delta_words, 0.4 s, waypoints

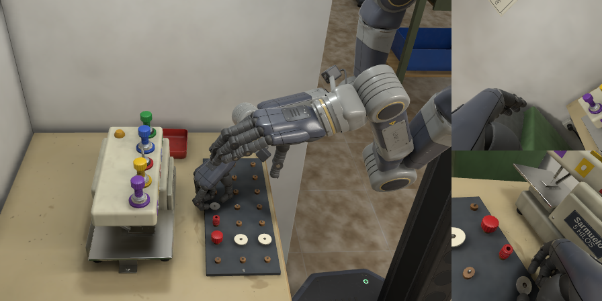R 5 882 900, 6 99 -9, -84 0 -55, 18, tips 17 24 107, 17 70 108, 6 43 74, -10 40 66, -22 40 59. L 54 523 641, -47 88 -7, 87 47 13, 96, tips 15 12 123, 21 -106 124, 4 -106 125, -13 -107 122, -28 -104 102. Base. Camera 1661, 2 62 79, 100 -4 0

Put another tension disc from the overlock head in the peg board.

R left 2 up 148 open 1t500500500i500500500m500500500r500500500l501499501 L right 0 B500500500
